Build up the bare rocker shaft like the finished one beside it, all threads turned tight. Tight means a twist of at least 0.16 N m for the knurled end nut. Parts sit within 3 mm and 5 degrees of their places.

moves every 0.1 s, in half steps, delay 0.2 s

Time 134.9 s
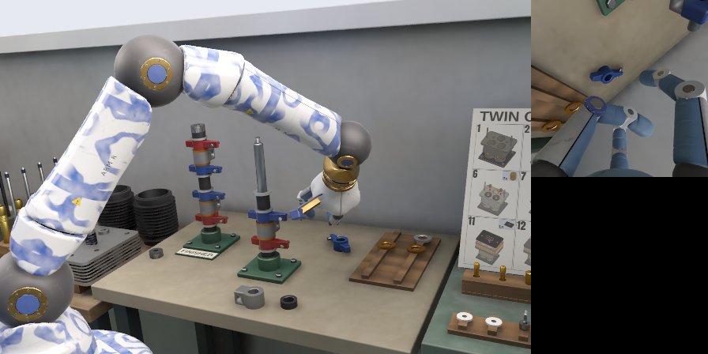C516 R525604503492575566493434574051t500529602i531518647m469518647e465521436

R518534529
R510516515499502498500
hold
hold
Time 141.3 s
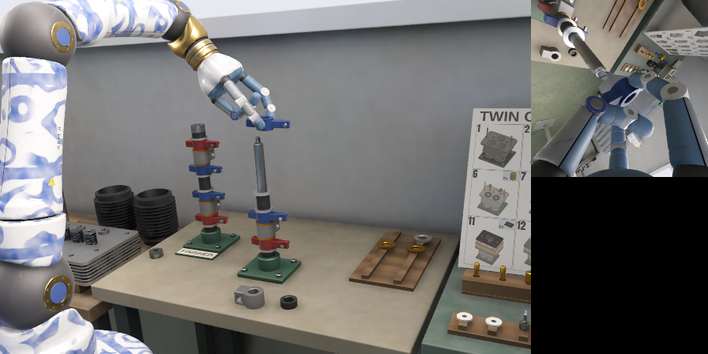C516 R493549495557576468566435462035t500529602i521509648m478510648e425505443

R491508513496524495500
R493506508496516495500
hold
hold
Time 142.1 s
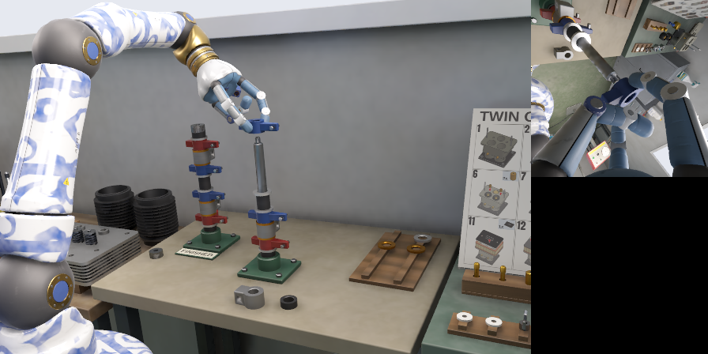C516 R490551498552572453553430452035t500529602i521509648m478510648e427510453

R501518497
R499518498
R499518498
R500524500502500499500
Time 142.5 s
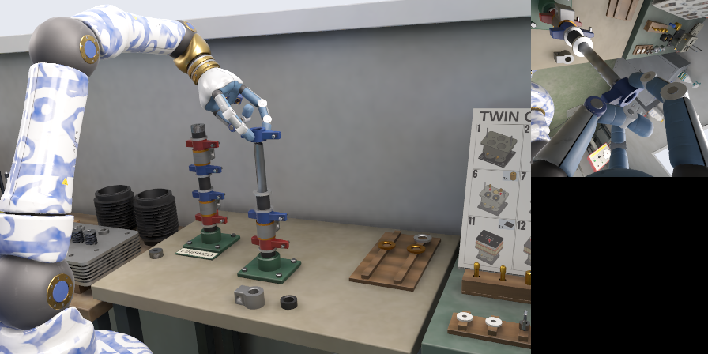C516 R490555497553571454552430451035t500529602i521509648m478510648e427509452

R500534500
R500546500
R499558498
R499560498
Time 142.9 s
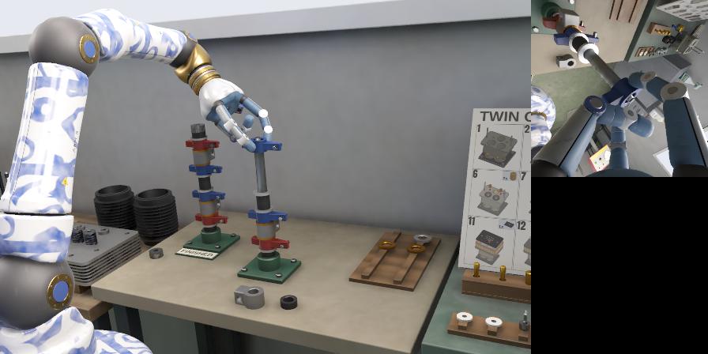C516 R490561497553571454551430451035t500529602i521509648m478510648e427509452

R499552498
R500544500
R500534500
R500526500
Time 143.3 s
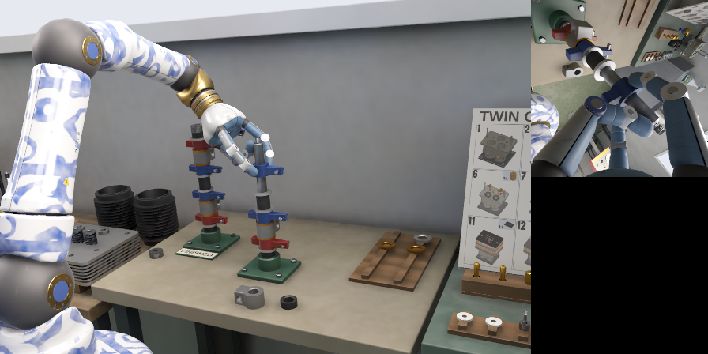C516 R490573497553571454551430451034t500529602i521509648m478510648e427510454

R499518498
R499510498
hold
hold
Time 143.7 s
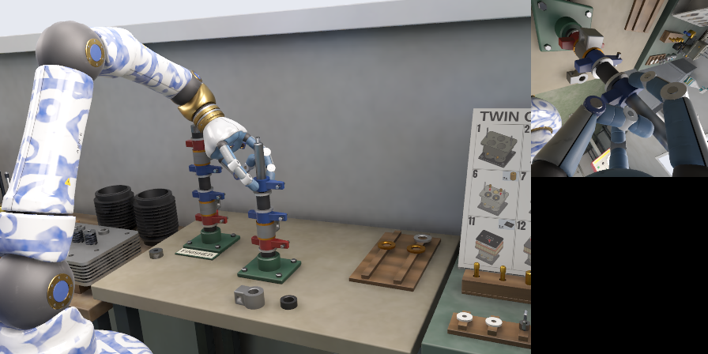C516 R490579497553571454551430451034t500529602i521509648m479510648e428511454

hold
Ri505503499m495503499
Rt500499501
Rt500498501
Ri506504500m493504500
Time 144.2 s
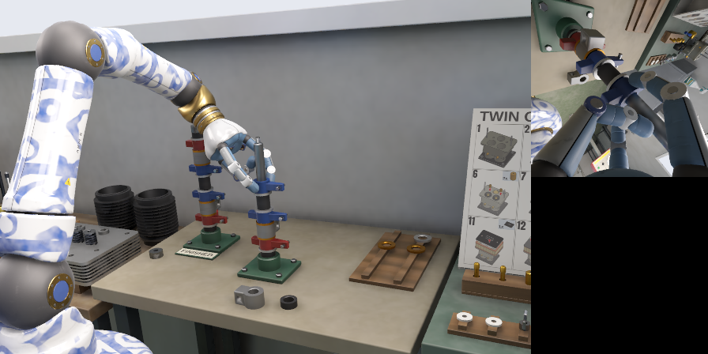C516 R490579497553571454551430451037t500529602i523510648m477510648e428511454

Ri507504501m493504501
Rt500501500i505504500m495504500
Ri503504500m498503500
Ri500503499
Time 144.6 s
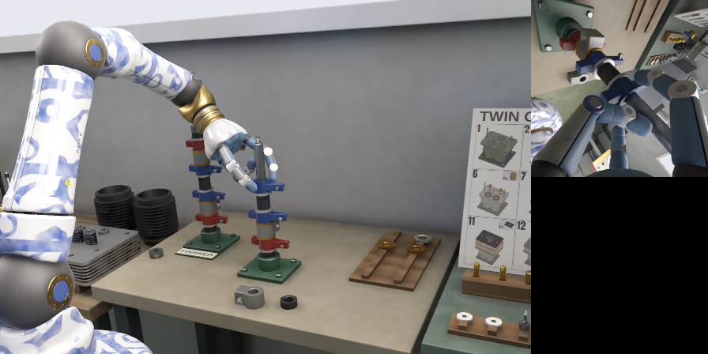C516 R490579497553571454551430451046t500527603i530514648m470515648e428511454

Rt500501499i500502499m500502499
hold
hold
hold
R495488507505504506500
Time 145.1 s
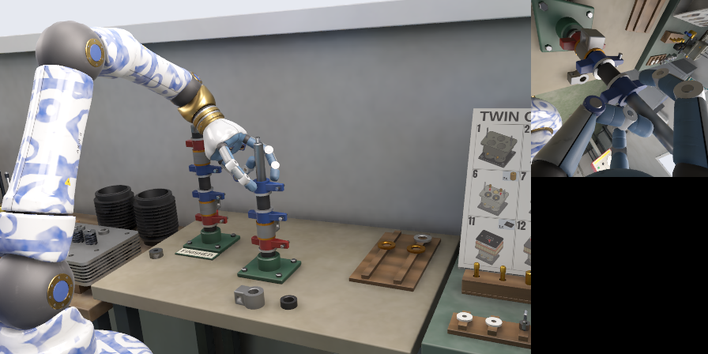C516 R490579497553571454551430451050t500529602i531517647m469517647e428511454

R488474517511508513500t500499500
R483464530518510518500
R485460543521508521500
R496468553518498520500
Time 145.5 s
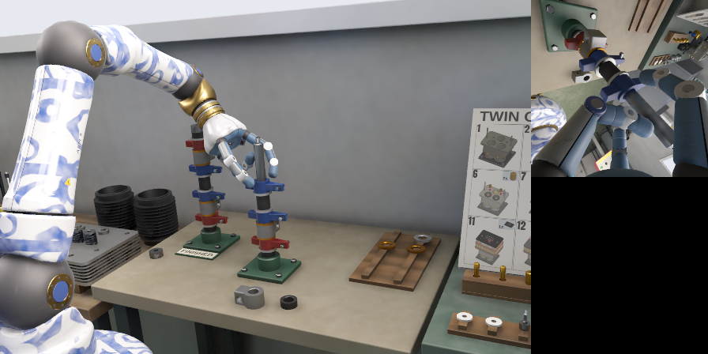C516 R488575500547577456554436445051t500529602i531517647m469518647e429511454

R512484558515486517500
R529500555511474513500
R542512546507466510500
R555522531505462506500
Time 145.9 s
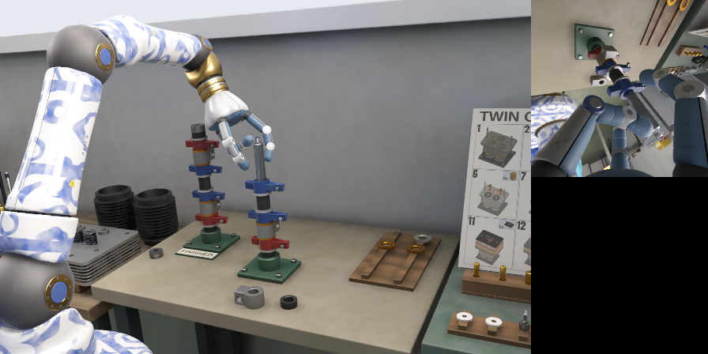C516 R488570511537587468564451441050t500528602i531517647m469518647e433514458

R563528516504460503500
R567532501501460502500
R569534491500460500500
R574536484499460498500
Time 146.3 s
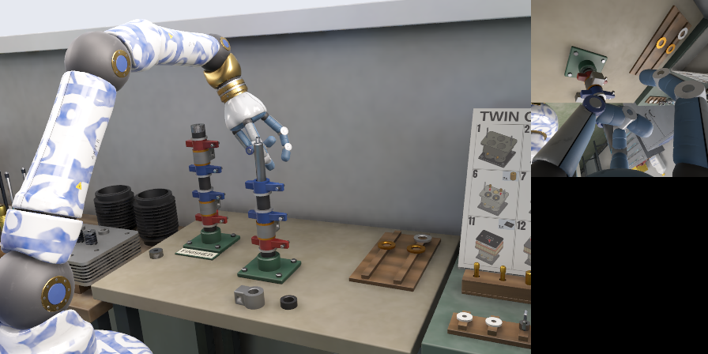C516 R500575517540590481580456460050t500528602i531517647m469518647e438515458

R575538480501460497500
R576540474501458497500e530494466
R575540471500460496500
R576540468499460494500
